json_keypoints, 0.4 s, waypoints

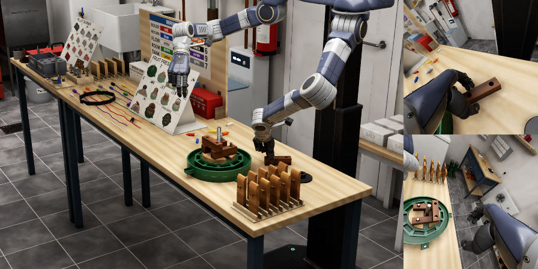R 501 -212 294, 0 0 -100, 64 76 0, 49, tips 15 15 124, 24 79 126, 6 79 125, -10 40 66, -22 39 59. L 236 3 30, -17 11 -98, 53 85 0, 41, tips 15 -19 124, 24 -75 125, 7 -75 125, -10 -40 66, -21 -39 59. Base. Camera 1618 1647 979, -50 -78 -37, -84 54 -1
{"right": {"points": [501.0, -212.1, 413.7, 478.7, -238.6, 293.7, 523.4, -185.7, 293.7], "thumb": [14.8, 14.8, 124.2], "index": [24.1, 79.1, 125.6], "middle": [6.2, 79.0, 125.3], "ring": [-10.1, 40.2, 65.8], "little": [-21.5, 38.8, 59.4]}, "left": {"points": [257.4, -10.2, 147.0, 252.6, 29.2, 29.7, 220.3, -22.4, 29.5], "thumb": [14.7, -19.0, 123.9], "index": [23.9, -74.9, 125.3], "middle": [6.6, -75.1, 125.5], "ring": [-9.6, -40.1, 66.0], "little": [-21.3, -39.3, 59.3]}, "base": [0.0, 0.0, 0.000]}

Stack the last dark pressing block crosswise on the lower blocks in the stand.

{"right": {"points": [501.1, -212.3, 413.6, 478.8, -238.7, 293.6, 523.4, -185.8, 293.6], "thumb": [14.9, 14.6, 124.2], "index": [24.1, 78.6, 125.7], "middle": [6.2, 79.1, 125.2], "little": [-21.3, 38.7, 59.5]}, "left": {"points": [257.2, -10.2, 143.8, 249.4, 24.2, 26.5, 223.3, -17.7, 26.3], "thumb": [14.7, -26.5, 124.9], "index": [23.9, -66.9, 125.2], "middle": [6.6, -66.6, 125.5], "ring": [-9.7, -40.1, 66.1], "little": [-21.1, -39.2, 59.3]}, "base": [0.0, 0.1, 0.000]}
